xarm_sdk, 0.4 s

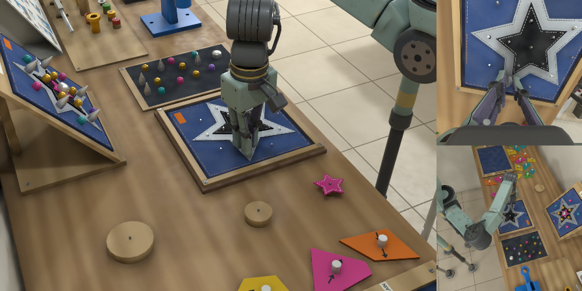R 602 -35 35, 0 0 -100, -98 -19 0, 12. Base. Camera 979 637 681, -32 -69 -65, -90 44 -2
arm.set_servo_cartesian([601.7, -34.6, 34.8, 179.9, -0.2, -79.2])
arm.set_gripper_position(83)
base.move(0.0, 0.0, 0.0)

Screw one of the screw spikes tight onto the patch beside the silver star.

arm.set_servo_cartesian([602.4, -33.8, 33.8, 179.9, -0.1, -135.2])
arm.set_gripper_position(50)
base.move(-0.1, 0.0, 0.0)
